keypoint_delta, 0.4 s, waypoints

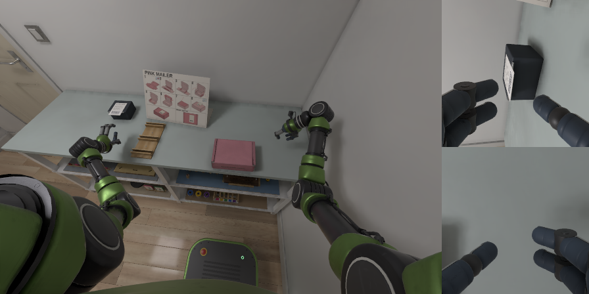R 333 674 546, -2 97 24, 100 0 6, 31, tips 0 -25 146, 12 23 147, -12 24 147. L -597 677 597, -8 21 97, 2 98 -21, 32, tips 0 25 145, 12 -24 147, -12 -24 147. Base. Head 7 54. Camera 1586, 0 81 58, 100 0 0

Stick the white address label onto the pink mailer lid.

R499499499505501501496500500t500500500i500500500m500500500 L499500499501504500500495502t500500500i500500500m500500500 B488567471 E499500
